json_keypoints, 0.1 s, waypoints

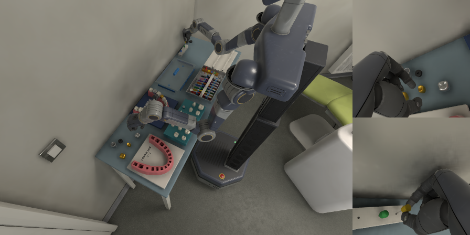R 639 -498 61, 0 0 -100, 87 -50 0, 1, tips 15 36 124, 16 59 125, 7 44 69, -10 40 61, -21 40 55. L 475 415 174, 0 0 -100, -97 -26 0, 8, tips 15 -31 124, 15 -63 125, 6 -44 75, -10 -40 66, -21 -39 60. Base. Camera 72 751 1025, 25 -48 -84, -88 -47 0
{"right": {"points": [638.9, -498.5, 181.1, 630.4, -493.0, 61.1, 648.3, -503.3, 61.1], "thumb": [15.1, 35.9, 124.0], "index": [15.7, 58.9, 125.0], "middle": [6.8, 44.3, 68.6], "ring": [-9.9, 40.4, 61.4], "little": [-21.0, 40.2, 55.1]}, "left": {"points": [475.2, 414.7, 294.1, 461.4, 411.3, 174.1, 488.3, 418.5, 174.0], "thumb": [14.9, -30.6, 124.1], "index": [15.4, -63.0, 125.3], "middle": [6.4, -43.9, 74.8], "ring": [-10.0, -39.9, 66.0], "little": [-21.5, -39.0, 59.7]}, "base": [0.0, 0.0, 0.000]}

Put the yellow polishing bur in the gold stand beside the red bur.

{"right": {"points": [638.7, -498.4, 190.2, 629.8, -493.2, 70.3, 647.2, -503.2, 70.2], "thumb": [15.2, 39.2, 123.0], "index": [15.7, 55.9, 124.0], "middle": [6.7, 44.1, 68.1], "ring": [-10.0, 40.2, 60.7], "little": [-20.6, 40.4, 54.9]}, "left": {"points": [474.8, 415.7, 293.7, 461.4, 412.1, 173.6, 488.8, 419.0, 173.7], "thumb": [14.8, -30.1, 124.8], "index": [14.8, -63.5, 125.5], "middle": [6.3, -43.8, 74.8], "little": [-21.2, -39.1, 59.8]}, "base": [0.1, 0.0, 0.000]}
